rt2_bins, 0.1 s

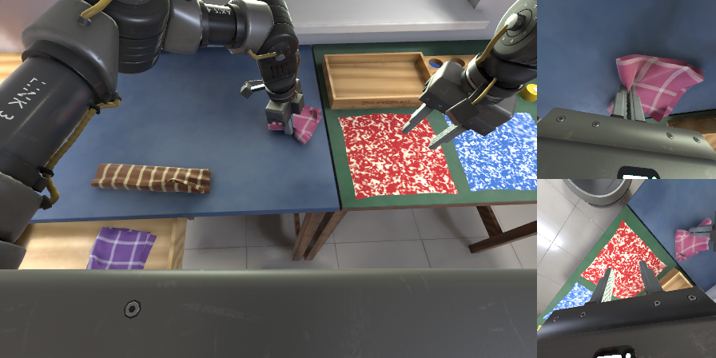R 411 -279 972, 8 14 -99, 52 84 16, 44. L 567 -57 797, -3 -20 -98, 92 -40 5, 3. Base. Head 0 62. Camera 115 0 1357, 47 0 -88, 0 -100 0

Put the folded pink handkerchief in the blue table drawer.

0 128 128 128 128 128 128 153 128 128 130 128 128 128 242 128 128 128 128 128
